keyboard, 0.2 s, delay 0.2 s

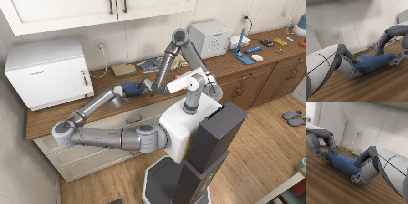R -79 892 1015, -56 80 23, -44 -52 73, 36, tips 14 24 135, 25 76 136, 6 78 136, -11 78 131. L -180 893 980, 23 79 57, 26 51 -82, 4, tips 16 -36 135, 26 -54 136, 6 -58 137, -11 -52 132. Base. Camera 1375, 2 71 71, 100 -3 0

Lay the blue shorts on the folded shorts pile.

R> f1 w2 x17 thumb 0 3 0 index 0 -5 0 middle 0 -3 0 ring 0 -3 0 L> x4
